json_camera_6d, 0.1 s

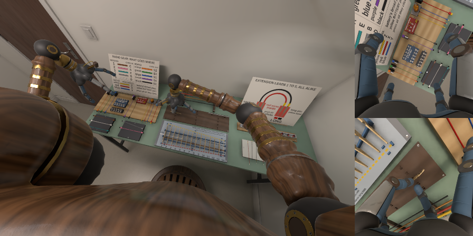R -16 -65 913, 0 50 86, 23 -84 49, 8, tips 0 -14 179, 146 0 158, 0 14 179, -146 0 157. L -487 -201 774, 31 35 88, 79 42 -45, 195, tips 0 110 179, 110 0 179, 0 -110 179, -110 0 179. Base. Camera 1635, 0 -50 -87
{"right": {"position": [-0.016, -0.065, 0.913], "rotation": [-0.973, -0.201, 0.116, 0.232, -0.841, 0.489], "gripper": 0.008, "thumb": [0.000, -0.014, 0.179], "index": [0.146, 0.000, 0.158], "middle": [0.000, 0.014, 0.179], "ring": [-0.146, 0.000, 0.157]}, "left": {"position": [-0.487, -0.201, 0.774], "rotation": [0.527, -0.837, 0.149, 0.790, 0.418, -0.449], "gripper": 0.195, "thumb": [0.000, 0.110, 0.179], "index": [0.110, 0.000, 0.179], "middle": [0.000, -0.110, 0.179], "ring": [-0.110, 0.000, 0.179]}, "base": [0.000, 0.000, 0.000]}

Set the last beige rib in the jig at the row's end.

{"right": {"position": [-0.016, -0.062, 0.920], "rotation": [-0.973, -0.200, 0.115, 0.231, -0.842, 0.487], "gripper": 0.008, "thumb": [0.000, -0.014, 0.179], "index": [0.145, 0.000, 0.158], "middle": [0.000, 0.014, 0.179], "ring": [-0.146, 0.000, 0.157]}, "left": {"position": [-0.487, -0.201, 0.774], "rotation": [0.527, -0.837, 0.149, 0.790, 0.417, -0.449], "gripper": 0.195, "thumb": [0.000, 0.110, 0.179], "index": [0.110, 0.000, 0.179], "middle": [0.000, -0.110, 0.179], "ring": [-0.110, 0.000, 0.179]}, "base": [0.000, 0.000, 0.000]}
